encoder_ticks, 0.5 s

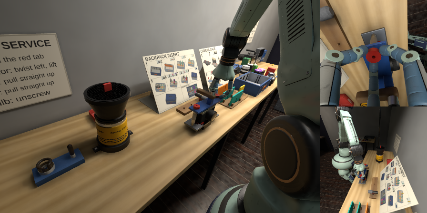R joints 50 25 104 9 46 170, 303 -373 959, 0 -1 -100, -70 71 -1, 24, tips 0 -19 146, 17 10 147, -18 10 147. Torso joints 270. Base. Camera 35 284 1278, 59 -60 -53, -68 -73 7
2616,2327,3227,2146,2577,3983,24,0,-19,146,17,10,147,-18,10,147,270,0,0,2048

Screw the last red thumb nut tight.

2616,2325,3226,2146,2580,3983,37,0,-26,146,23,14,146,-23,13,146,270,0,0,2048
